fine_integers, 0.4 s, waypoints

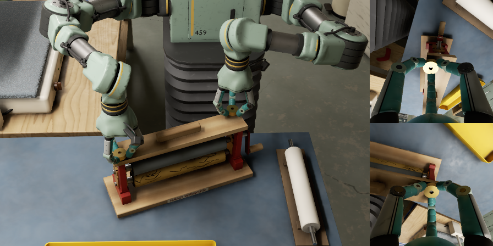R 578 -268 198, 0 0 -100, 6 -100 0, 25, tips 0 -20 146, 17 10 146, -18 11 146. L 422 25 199, 0 0 -100, 55 83 0, 25, tips 0 20 146, 19 -11 146, -17 -10 146. Base. Camera 1487 -144 1148, -73 3 -68, 3 100 1
57846,-26797,19816,-31386,-878,-15,2465,0,-1984,14613,1729,967,14579,-1814,1119,14576,42244,2500,19854,9068,30066,-35,2485,0,2041,14598,1894,-1055,14629,-1664,-955,14582,0,0,0

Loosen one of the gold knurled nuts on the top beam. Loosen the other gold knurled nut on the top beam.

57751,-26917,19874,-27188,-15667,12,971,0,-1061,14182,523,390,13980,-728,620,14079,42098,2585,19945,-6229,30775,-25,1032,0,1047,14199,800,-249,14030,-556,-343,13980,-11,-9,0
